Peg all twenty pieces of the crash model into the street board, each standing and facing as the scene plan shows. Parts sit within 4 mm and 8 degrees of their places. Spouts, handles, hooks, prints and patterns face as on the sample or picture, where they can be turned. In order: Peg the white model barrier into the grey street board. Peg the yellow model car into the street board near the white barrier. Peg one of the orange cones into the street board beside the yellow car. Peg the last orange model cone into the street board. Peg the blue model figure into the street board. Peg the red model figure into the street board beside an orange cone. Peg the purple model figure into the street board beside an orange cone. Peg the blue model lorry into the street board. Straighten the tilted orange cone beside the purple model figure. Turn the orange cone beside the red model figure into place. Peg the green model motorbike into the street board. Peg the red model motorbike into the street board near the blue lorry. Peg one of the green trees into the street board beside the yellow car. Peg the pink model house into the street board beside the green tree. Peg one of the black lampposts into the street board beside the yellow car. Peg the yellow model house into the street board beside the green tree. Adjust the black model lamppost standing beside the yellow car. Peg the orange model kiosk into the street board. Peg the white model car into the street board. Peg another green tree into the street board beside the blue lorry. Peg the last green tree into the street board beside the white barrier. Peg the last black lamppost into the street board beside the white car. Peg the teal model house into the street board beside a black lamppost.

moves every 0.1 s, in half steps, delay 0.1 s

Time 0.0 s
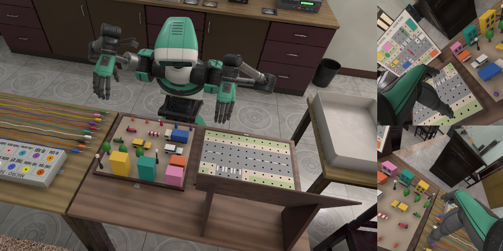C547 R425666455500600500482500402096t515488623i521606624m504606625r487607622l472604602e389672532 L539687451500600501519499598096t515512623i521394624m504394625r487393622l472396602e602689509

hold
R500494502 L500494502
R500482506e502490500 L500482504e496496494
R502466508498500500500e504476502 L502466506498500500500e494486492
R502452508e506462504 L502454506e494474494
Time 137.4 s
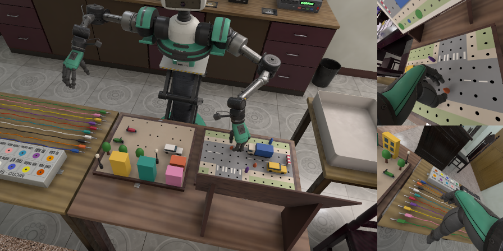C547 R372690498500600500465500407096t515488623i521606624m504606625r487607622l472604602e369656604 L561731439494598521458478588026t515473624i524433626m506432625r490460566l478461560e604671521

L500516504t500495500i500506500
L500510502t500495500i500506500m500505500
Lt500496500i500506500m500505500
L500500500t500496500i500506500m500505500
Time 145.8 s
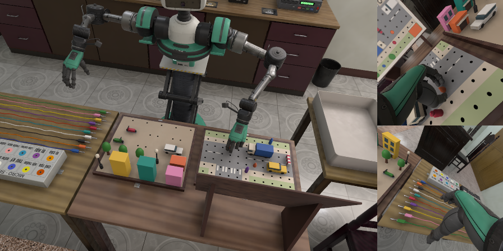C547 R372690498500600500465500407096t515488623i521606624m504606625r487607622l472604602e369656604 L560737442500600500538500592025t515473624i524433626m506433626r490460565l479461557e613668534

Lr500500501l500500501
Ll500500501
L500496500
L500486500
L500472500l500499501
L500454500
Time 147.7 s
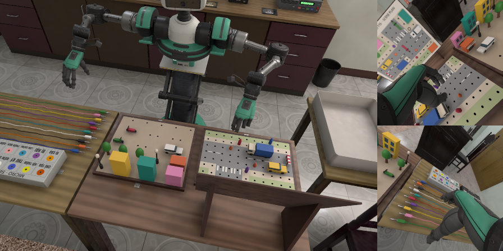C547 R372690498500600500465500406096t515488623i521606624m504606625r487607622l472604602e369656604 L560700442500600500538500592024t515473624i524433626m506434626r490460566l479461560e615662535

B504499500
B511498501
B519496502
B526495503
B532494504
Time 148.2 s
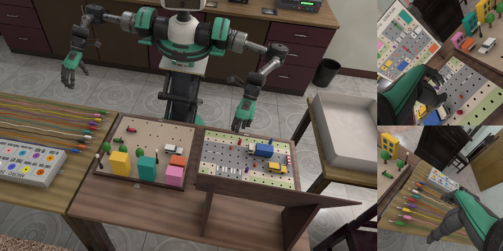C547 R372689496500600499465499406096t515488623i521606624m504606625r487607622l472604602e367656601 L560699440500600500538500592024t515473624i524433626m506434626r490460566l479461560e613662532

B537493504
B540492504
B541492504
B541492505
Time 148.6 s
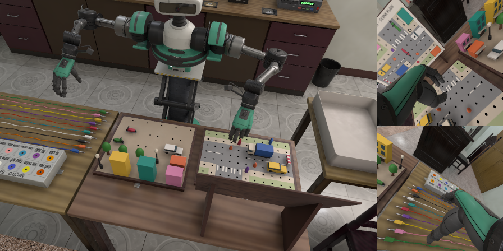C547 R367690479500600500466500406096t515488623i521606624m504606625r487607622l472604602e362656585 L555700426500600500537500593024t515473624i524433626m506434626r490460566l479461560e608662519

B540492505
B537493504
B532494503
B526495503
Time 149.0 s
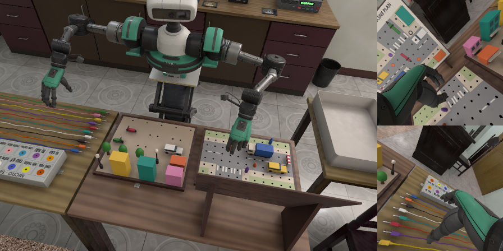C547 R362690461500600500467500406096t515488623i521606624m504606625r487607622l472604602e355656568 L551700411500600501536499593024t515473624i524433626m506434626r490460566l479461560e603662505

B519496502
B511498501
hold
hold
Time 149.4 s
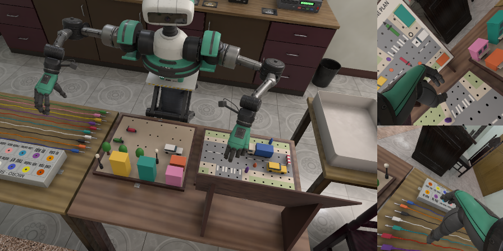C547 R359690452500600500468500405096t515488623i521606624m504606625r487607622l472604602e352656559 L549700403500600501535499594024t515473624i524433626m506434626r490460566l479461560e600662498

hold
hold
hold
L488496502
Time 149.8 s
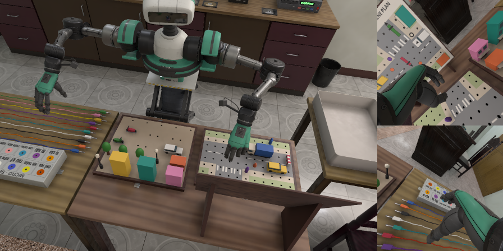C547 R360690453500600500468500405096t515488623i521606624m504606625r487607622l472604602e353656559 L549700404500600500535500594024t515473624i524433626m506434626r490460566l479461560e601662498

L476490508
L454490515500498500500
L432496521500496500500
L410506527500496500500
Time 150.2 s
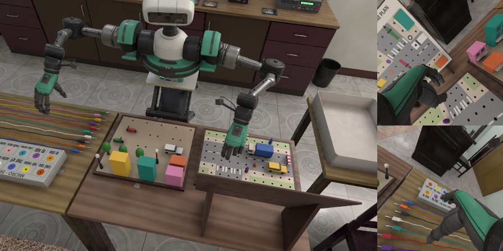C547 R360690453500600500468500405096t515488623i521606624m504606625r487607622l472604602e353656559 L545699405500600501535500594024t515473624i524433626m506434626r490460566l479461560e600662497

L398512531500496500500
L394516533500494500500
L392516533
L392516533500496500500e459510444
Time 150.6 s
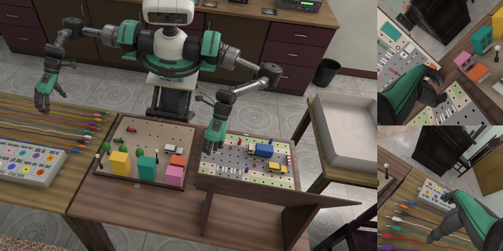C547 R359690453500600500468500405096t515488623i521606624m504606625r487607622l472604602e353656559 L525701411500600501532499595024t515473624i524433626m506434626r490460566l479461560e596664490

L392518535500496500500e453510441
L392518533498494500500e447512439
L392520533500494500500
L392518533500496500500
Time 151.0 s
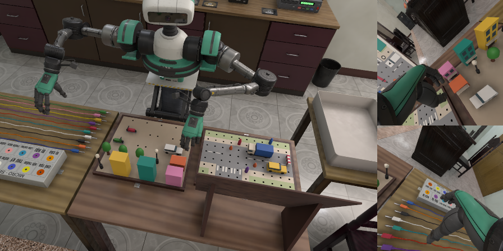C547 R360690453500600500468500405096t515488623i521606624m504606625r487607622l472604602e353656559 L503705418500600500529499596024t515473624i524433626m506434626r490460566l479461560e586667478

L394518533500496500500
L394518535500496502500
L392518535500496502500e409512451
L392518535500496500500e403508455
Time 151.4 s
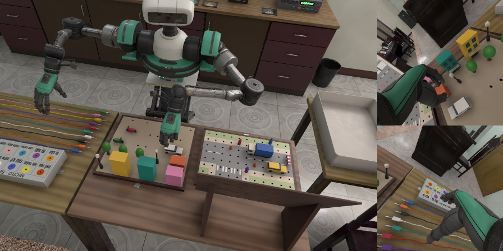C547 R359690453500600500468500405096t515488623i521606624m504606625r487607622l472604602e353656559 L481708425500600501525499597024t515473624i524433626m506434626r490460566l479461560e570671466

L392518533500496500500e396508463
L394518533500494500500e394512471
L394520533e392512481
L394520535500496500500e390512489
